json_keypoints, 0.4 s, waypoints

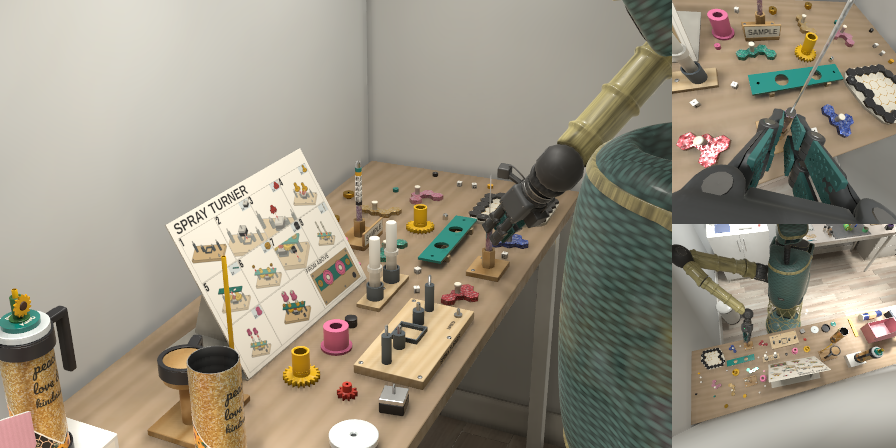R 611 -190 104, 64 2 -77, -1 -100 -3, 12. Base. Camera -673 1050 926, 76 -50 -41, -56 -83 -3
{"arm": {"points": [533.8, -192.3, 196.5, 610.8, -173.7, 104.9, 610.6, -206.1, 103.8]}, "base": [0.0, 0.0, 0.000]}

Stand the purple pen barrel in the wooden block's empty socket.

{"arm": {"points": [533.6, -192.4, 194.6, 610.5, -179.7, 102.8, 610.4, -200.1, 102.1]}, "base": [-0.1, 0.0, 0.000]}
